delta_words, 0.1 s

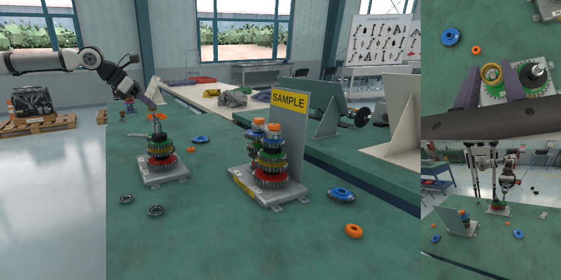R -209 157 803, 66 70 27, 39 -1 -92, 29. Base. Camera 389, -1 35 94, 100 3 0

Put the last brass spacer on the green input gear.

R right 2 down 24 away 3 close 28 B500500500
